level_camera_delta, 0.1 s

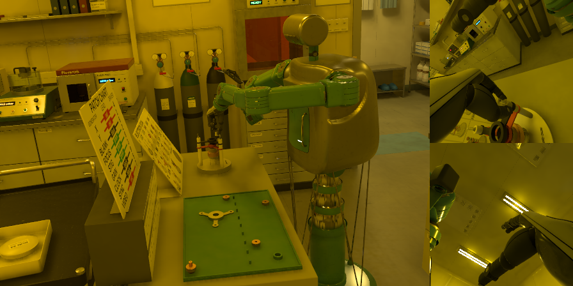R 6 354 1898, -91 -36 -22, 35 -93 8, 96, tips 15 -12 123, 21 106 124, 4 106 125. L -37 548 1834, -2 100 1, 63 2 -78, 7, tips 15 -30 125, 16 -60 126, 7 -45 63. Base. Camera 702, -2 31 95, 100 8 0

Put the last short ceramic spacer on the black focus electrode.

R500500500t500500500i500500500m500500500 L500466494500500500509t500508500i499491500m500502503
